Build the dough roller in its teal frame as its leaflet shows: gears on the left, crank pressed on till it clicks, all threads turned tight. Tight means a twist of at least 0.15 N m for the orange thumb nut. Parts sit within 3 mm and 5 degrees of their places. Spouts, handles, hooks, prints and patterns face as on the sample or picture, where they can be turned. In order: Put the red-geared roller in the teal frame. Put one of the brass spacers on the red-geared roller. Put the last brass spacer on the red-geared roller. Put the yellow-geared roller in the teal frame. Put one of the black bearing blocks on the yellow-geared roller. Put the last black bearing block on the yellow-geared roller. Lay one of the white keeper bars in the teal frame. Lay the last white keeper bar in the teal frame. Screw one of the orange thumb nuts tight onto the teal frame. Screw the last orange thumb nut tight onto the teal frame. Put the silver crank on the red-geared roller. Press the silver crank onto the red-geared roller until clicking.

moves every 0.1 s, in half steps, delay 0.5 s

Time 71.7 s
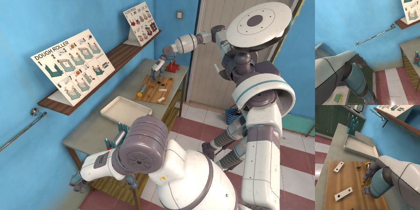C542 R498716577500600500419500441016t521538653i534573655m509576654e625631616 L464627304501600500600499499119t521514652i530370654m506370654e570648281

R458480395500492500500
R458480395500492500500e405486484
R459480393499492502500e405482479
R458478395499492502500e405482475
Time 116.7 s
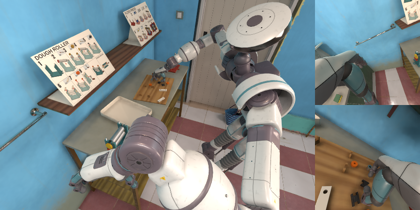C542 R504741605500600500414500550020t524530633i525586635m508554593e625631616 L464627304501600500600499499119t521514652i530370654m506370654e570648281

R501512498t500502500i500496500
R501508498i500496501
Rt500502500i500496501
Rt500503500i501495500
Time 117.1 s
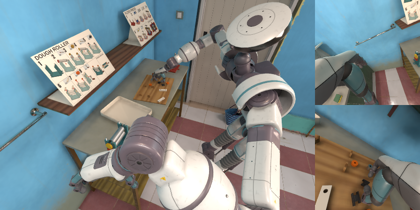C542 R504743605500600500414500550016t524532633i526584635m508554593e625631616 L464627304501600500600499499119t521514652i530370654m506370654e570648281

Rt500503500i501494500
Rt500503500i501494500
Rt500503500i501495500
Rt500500499i500499499
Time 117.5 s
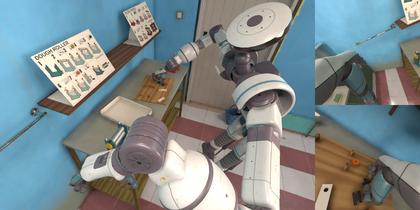C542 R504745605500600500414500550011t524535633i526579635m508554593e623631616 L464627304501600500600499499119t521514652i530370654m506370654e570648281

Rt500502498i500497498m500500498
Rt500505497i500495496m500499496
Rt501506497i501494497
Rt501508497i501493497m500500496
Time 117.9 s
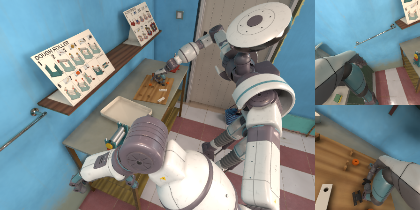C542 R504745605500600500414500550006t524538634i527573636m508554593e623631616 L464627304501600500600499499119t521514652i530370654m506370654e570648281

Rm500500496
Rm500500496
Rm500500496
R500496500
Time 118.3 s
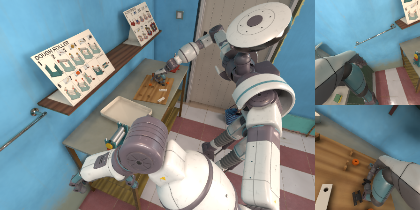C542 R504745605500600500414500550006t524537633i527573635m508554590e623631616 L464627304501600500600499499119t521514652i530370654m506370654e570648281

R500480500m500500496
R499460497
R491446479500496500500m500500496
R485444457500490500500
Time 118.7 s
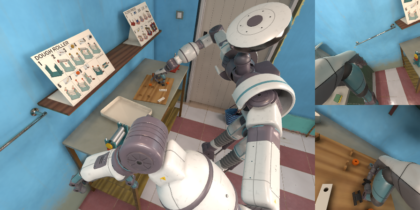C542 R504745605500600500414500550005t524537633i527573636m508554586e623631616 L464627304501600500600499499119t521514652i530370654m506370654e570648281

R473454427500482500500m500501498
R464466406500478500500
R460474396500476500500
R458476395498476499500
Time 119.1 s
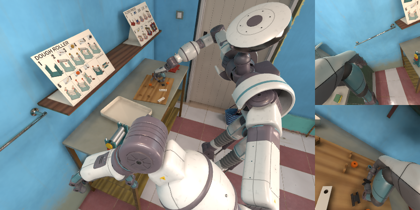C542 R504739605500600500414500550005t524537633i527573636m508554581e626631616 L464627304501600500600499499119t521514652i530370654m506370654e570648281

R461476394498474499500
R461474394500474500500
R463474394500476500500
R460476396498476499500
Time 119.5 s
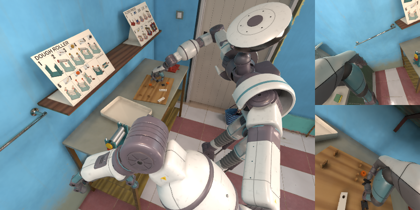C542 R498730589499600500408499538006t524537633i527573636m508555579e623630616 L465627304501600500600499499119t521514652i530370654m506370654e570648281

R461476394498474499500e421492492
R461474394500474500500e416488488
R460472396499476502500e417484486
R463476394498476499500
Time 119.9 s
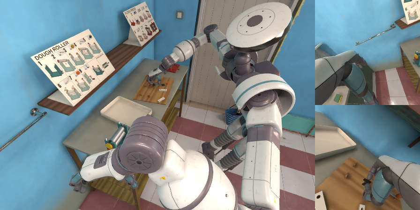C542 R490725566500600501402499521006t524538633i527573636m508555579e611630616 L464627304501600500600499499119t521514652i530370654m506370654e570648281

R460474396498474499500
R460474396500474500500
R463476394500476500500
R461474394499476502500e411482464
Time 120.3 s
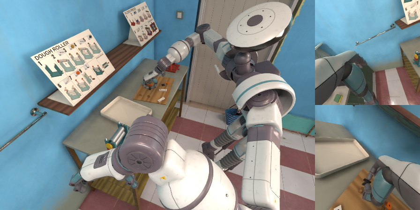C542 R481720544500600501400500503006t524538633i527573636m508555579e594629614 L464627304501600500600499499119t521514652i530370654m506370654e570648281

R460474396497476501500e409476457
R460474396498474499500
R463476394498474499500
R460474396500476500500
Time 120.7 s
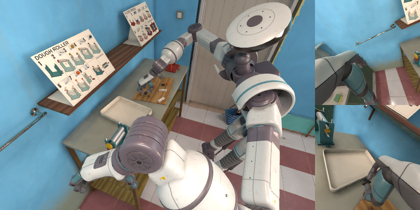C542 R473715522500600501401500484006t524538633i527573636m508555579e576627609 L464627304501600500600499499119t521514652i530370654m506370654e570648281

R460474396499476502500e418478441
R461474394499476502500e421474438
R463474394499476502500e424478433
R463476394498474499500e427482430
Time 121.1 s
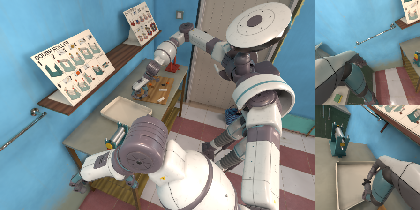C542 R465709499500600500406500467006t524538633i527573636m508555579e556622600 L464627304501600500600499499119t521514652i530370654m506370654e570648281

R461478394498474499500e430482427
R458478395500476500500e431488420
R458486395499476502500e434492417
R459492393499476502500e437500414
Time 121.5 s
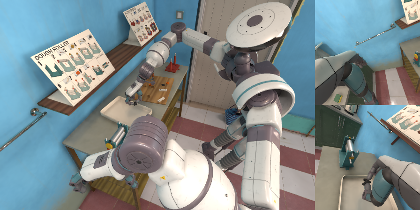C542 R457704477500600500413500451006t524538633i527573636m508555579e539618587 L464627304501600500600499499119t521514652i530370654m506370654e570648281

R459494393497474501500e443504412
R458498395498474499500e446510409
R456500394499476502500e449518406
R456504394499476502500e453526403
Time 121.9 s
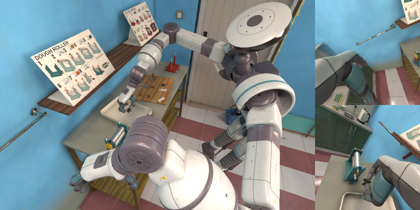C542 R448699455500600501424501435006t524538633i527573636m508555579e523614571 L464627304501600500600499499119t521514652i530370654m506370654e570648281

R456500394499476502500e458530401
R459502399499476502500e462534401
R466508413499480502500e472536413
R473516433497486501500e480536432
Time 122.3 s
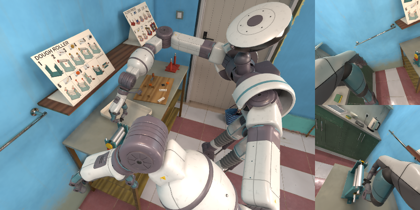C542 R440698432501600500437501422006t524538633i527573636m508555579e511615552 L464627304501600500600499499119t521514652i530370654m506370654e570648281

R483526463497492501500e490530460
R494536487
R497528501
R499518502
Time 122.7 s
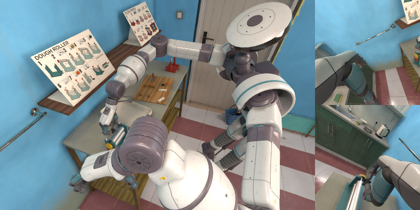C542 R431699410501600500452501412006t524538633i527573636m508555579e501621530 L464627304501600500600499499119t521514652i530370654m506370654e570648281

R500510500
R500506500
hold
hold
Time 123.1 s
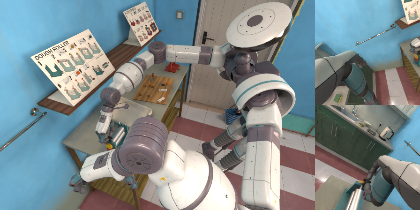C542 R428705403501600500456500410006t524538633i527573636m508555579e499628520 L464627304501600500600499499119t521514652i530370654m506370654e570648281

hold
R502502501
R500506500502498501500
R500510500
